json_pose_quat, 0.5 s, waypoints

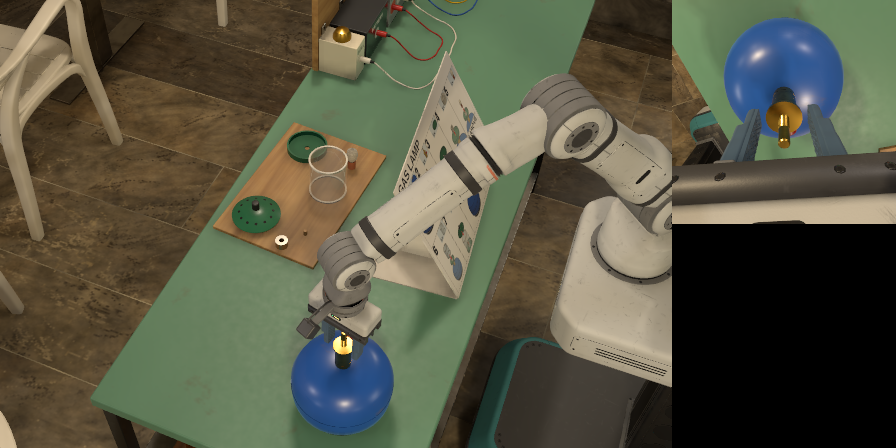R 486 443 188, 0 0 -100, 97 -24 0, 45. Base. Camera 227 1174 1414, 23 -60 -76, -93 -37 1
{"arm": {"position": [0.486, 0.443, 0.188], "rotation": [0.002, 0.786, 0.618, 0.000], "gripper": 0.045}, "base": [0.000, 0.000, 0.000]}

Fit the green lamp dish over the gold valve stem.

{"arm": {"position": [0.485, 0.442, 0.209], "rotation": [0.002, 0.787, 0.617, 0.000], "gripper": 0.086}}
